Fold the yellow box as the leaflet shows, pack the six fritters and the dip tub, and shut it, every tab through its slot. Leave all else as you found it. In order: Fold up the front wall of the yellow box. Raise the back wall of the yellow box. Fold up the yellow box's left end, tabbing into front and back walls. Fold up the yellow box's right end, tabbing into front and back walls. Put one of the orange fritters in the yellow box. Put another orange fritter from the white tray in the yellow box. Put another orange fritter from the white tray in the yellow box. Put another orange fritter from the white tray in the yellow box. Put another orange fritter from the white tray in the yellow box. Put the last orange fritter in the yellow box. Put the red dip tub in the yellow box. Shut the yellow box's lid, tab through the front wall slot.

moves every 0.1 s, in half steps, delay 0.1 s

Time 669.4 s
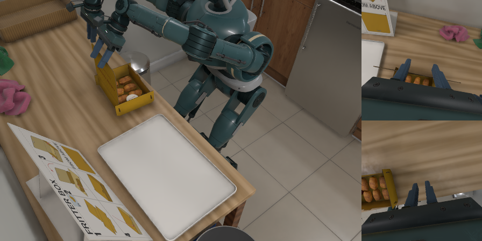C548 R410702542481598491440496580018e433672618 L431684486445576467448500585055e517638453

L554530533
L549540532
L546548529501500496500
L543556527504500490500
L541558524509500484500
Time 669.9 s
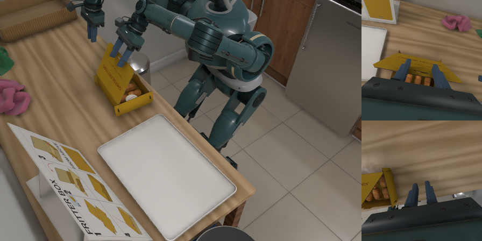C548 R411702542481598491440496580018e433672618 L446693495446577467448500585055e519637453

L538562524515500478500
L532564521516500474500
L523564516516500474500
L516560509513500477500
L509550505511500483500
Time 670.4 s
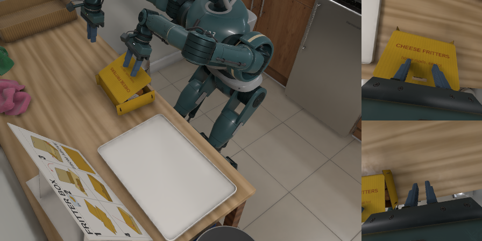C548 R410702542481598491440496580018e433672618 L454710500464591478448500585055e514646450

L504538504508500486500
L501532501508500488500
L500526500505500491500
L500518500503500494500
hold
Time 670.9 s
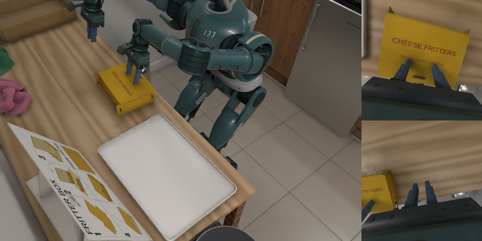C548 R411702542481598490440496580018e433672618 L455717501474595484448500585054e512651449

hold
hold
L501484499
L505454494e517474499
L519432477
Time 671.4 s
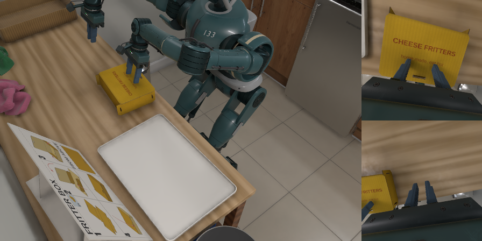C548 R410702542481598491440496580018e433673618 L456711500475596485448500585055e513649449

L538432459
L553446443
L562458430
L568464427
L568464427e590496444
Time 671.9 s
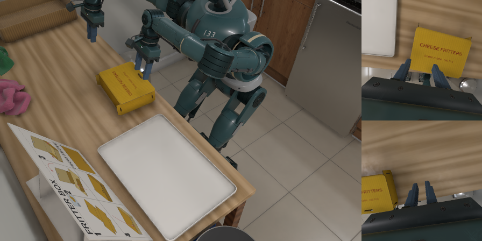C548 R410702542481598490440496580018e433672618 L470699484475596485448500585055e532644434

L568462427e593498450
L561466431e586506457
L537480458e553506475
L512494487
hold
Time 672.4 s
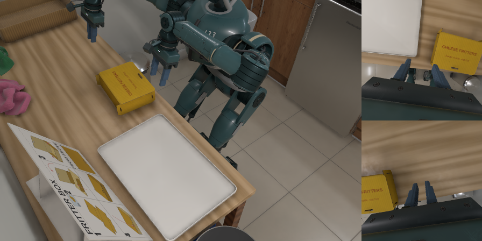C548 R411702542481598491440496580018e433672618 L483692471475596485448500585055e549645425

hold
L500500500500500500500
hold
hold
hold
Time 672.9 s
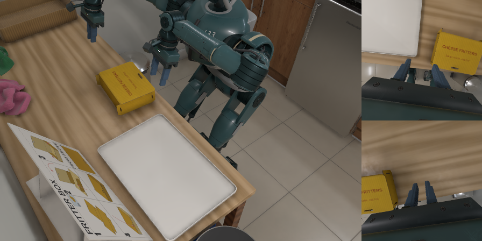C548 R411702542481598491440496580018e433672618 L483692471475596484448500585055e549645425

hold
hold
hold
hold
hold
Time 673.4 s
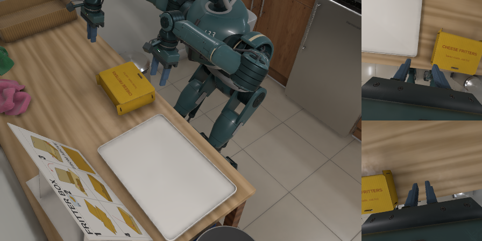C548 R411702542481598491440496580018e433672618 L483692471475596484448500585055e549645425

done
